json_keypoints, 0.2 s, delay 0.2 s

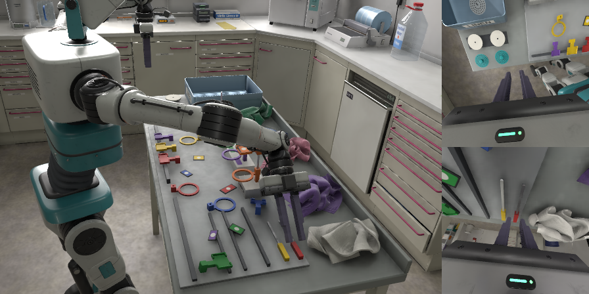R 410 -589 42, -21 -68 -70, 95 -30 0, 25. L 400 329 255, 0 0 -100, -31 -95 0, 24. Base. Camera -183 -1126 738, 48 73 -49, 85 -53 3
{"right": {"points": [435.7, -507.8, 126.9, 388.7, -582.4, 42.5, 431.5, -595.7, 42.3]}, "left": {"points": [399.5, 329.1, 374.9, 392.9, 308.3, 254.8, 406.6, 350.4, 254.9]}, "base": [0.0, 0.0, 0.000]}

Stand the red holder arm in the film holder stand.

{"right": {"points": [436.1, -507.8, 112.3, 389.4, -582.4, 27.7, 432.2, -595.6, 27.6]}, "left": {"points": [399.4, 329.2, 374.9, 392.8, 308.4, 254.8, 406.5, 350.4, 255.0]}, "base": [-0.2, 0.0, 0.000]}
